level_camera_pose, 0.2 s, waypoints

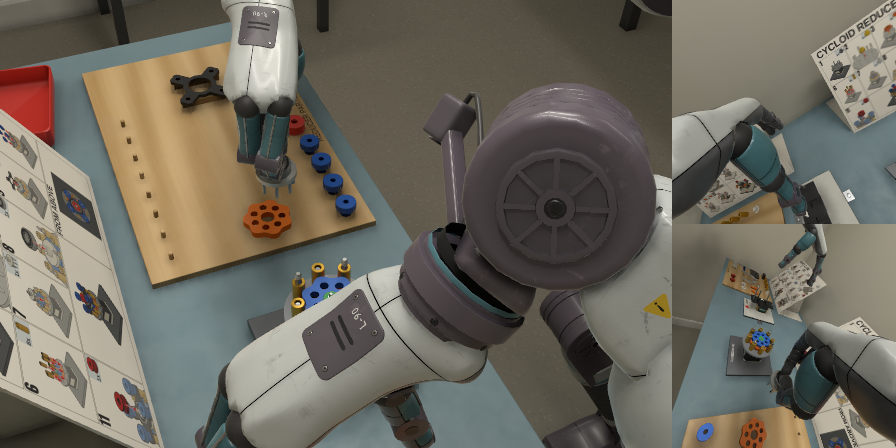R -59 584 655, -1 100 -9, -12 -9 -99, 0, tips 24 46 133, 27 68 136, 9 56 79. L -11 491 268, 0 100 0, 93 0 37, 119, tips 22 14 152, 30 -130 154, 6 -130 154. Camera 1538, 1 72 70, 100 -1 0
R485646414499600491488491401000t500500500i500500500m500500500 L497623317500600500593500537119t500500500i500500500m500500500

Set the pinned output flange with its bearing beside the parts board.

R480650425500600492487492401000t502511495i502490494
